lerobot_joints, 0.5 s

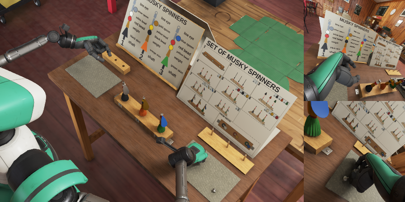R joints 82 63 -106 103 -136 40 -121, 521 -265 1, 0 0 -100, 100 9 0, 1, tips 18 34 106, 19 57 108, 6 43 68, -9 40 60, -20 39 55. L joints 17 60 -12 99 101 -41 27, 542 257 178, 12 -86 -50, -99 -13 0, 14, tips 15 -27 124, 15 -68 126, 6 -43 74, -10 -40 66, -21 -39 60. Torso joints 311. Base. Camera -10 -590 1181, 42 43 -80, 72 -69 1
{"right_j1.pos": 82.2, "right_j2.pos": 63.5, "right_j3.pos": -105.9, "right_j4.pos": 103.0, "right_j5.pos": -136.2, "right_j6.pos": 40.4, "right_j7.pos": -120.6, "right_grip.pos": 1, "right_thumb_x.pos": 18.1, "right_thumb_y.pos": 34.3, "right_thumb_z.pos": 105.8, "right_index_x.pos": 19.2, "right_index_y.pos": 56.6, "right_index_z.pos": 107.9, "right_middle_x.pos": 6.1, "right_middle_y.pos": 43.3, "right_middle_z.pos": 68.1, "right_ring_x.pos": -9.4, "right_ring_y.pos": 39.7, "right_ring_z.pos": 60.4, "right_little_x.pos": -20.4, "right_little_y.pos": 39.0, "right_little_z.pos": 54.5, "left_j1.pos": 16.9, "left_j2.pos": 59.9, "left_j3.pos": -11.6, "left_j4.pos": 99.2, "left_j5.pos": 101.4, "left_j6.pos": -41.2, "left_j7.pos": 26.9, "left_grip.pos": 15, "left_thumb_x.pos": 14.7, "left_thumb_y.pos": -26.5, "left_thumb_z.pos": 124.2, "left_index_x.pos": 15.0, "left_index_y.pos": -67.8, "left_index_z.pos": 125.6, "left_middle_x.pos": 6.3, "left_middle_y.pos": -43.4, "left_middle_z.pos": 74.4, "left_ring_x.pos": -9.9, "left_ring_y.pos": -39.9, "left_ring_z.pos": 65.7, "left_little_x.pos": -21.3, "left_little_y.pos": -38.9, "left_little_z.pos": 59.7, "t1.pos": 311.3, "forward.pos": 0.0, "left.pos": 0.0, "turn_left.pos": 0.0}

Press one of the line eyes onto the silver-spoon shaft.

{"right_j1.pos": 85.0, "right_j2.pos": 65.3, "right_j3.pos": -104.8, "right_j4.pos": 105.7, "right_j5.pos": -132.6, "right_j6.pos": 43.2, "right_j7.pos": -123.4, "right_grip.pos": 0, "right_thumb_x.pos": 18.1, "right_thumb_y.pos": 38.9, "right_thumb_z.pos": 103.3, "right_index_x.pos": 19.9, "right_index_y.pos": 50.9, "right_index_z.pos": 105.2, "right_middle_x.pos": 6.1, "right_middle_y.pos": 43.4, "right_middle_z.pos": 64.1, "right_ring_x.pos": -10.4, "right_ring_y.pos": 40.7, "right_ring_z.pos": 57.5, "right_little_x.pos": -20.5, "right_little_y.pos": 40.0, "right_little_z.pos": 52.0, "left_j1.pos": 16.8, "left_j2.pos": 59.9, "left_j3.pos": -11.6, "left_j4.pos": 99.2, "left_j5.pos": 101.4, "left_j6.pos": -41.2, "left_j7.pos": 26.9, "left_grip.pos": 15, "left_thumb_x.pos": 14.8, "left_thumb_y.pos": -26.5, "left_thumb_z.pos": 124.3, "left_index_x.pos": 14.6, "left_index_y.pos": -66.8, "left_index_z.pos": 125.5, "left_middle_x.pos": 6.2, "left_middle_y.pos": -43.4, "left_middle_z.pos": 74.1, "left_ring_x.pos": -10.0, "left_ring_y.pos": -40.0, "left_ring_z.pos": 65.5, "left_little_x.pos": -21.4, "left_little_y.pos": -39.3, "left_little_z.pos": 59.3, "t1.pos": 311.3, "forward.pos": 0.0, "left.pos": 0.1, "turn_left.pos": 0.0}
